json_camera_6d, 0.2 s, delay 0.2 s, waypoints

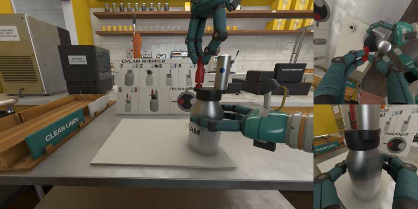R 133 27 324, -60 -9 80, 80 -18 58, 72, tips 0 -47 145, 12 41 146, -12 42 146. L 108 -112 294, -2 94 34, 35 32 -88, 5, tips 0 12 145, 12 -9 146, -12 -10 146. Base. Head 25 17. Camera 224, 0 -96 -29
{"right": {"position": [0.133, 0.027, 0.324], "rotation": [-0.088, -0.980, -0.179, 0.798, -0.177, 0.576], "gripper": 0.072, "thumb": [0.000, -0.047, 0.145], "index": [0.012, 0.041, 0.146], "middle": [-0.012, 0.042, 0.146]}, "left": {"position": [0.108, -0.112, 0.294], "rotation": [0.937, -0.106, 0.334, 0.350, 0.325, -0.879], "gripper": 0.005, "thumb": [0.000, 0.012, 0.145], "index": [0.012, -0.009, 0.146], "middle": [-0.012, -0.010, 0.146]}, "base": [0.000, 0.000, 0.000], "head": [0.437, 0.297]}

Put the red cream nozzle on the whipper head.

{"right": {"position": [0.132, 0.027, 0.324], "rotation": [-0.095, -0.979, -0.181, 0.799, -0.184, 0.572], "gripper": 0.058, "thumb": [0.000, -0.005, 0.134], "index": [0.012, 0.010, 0.139], "middle": [-0.012, 0.010, 0.139]}, "left": {"position": [0.106, -0.111, 0.296], "rotation": [0.996, 0.026, -0.083, -0.087, 0.343, -0.935], "gripper": 0.000, "thumb": [0.000, -0.001, 0.139], "index": [0.012, 0.000, 0.142], "middle": [-0.012, 0.002, 0.142]}, "base": [0.000, 0.001, 0.001], "head": [0.435, 0.297]}
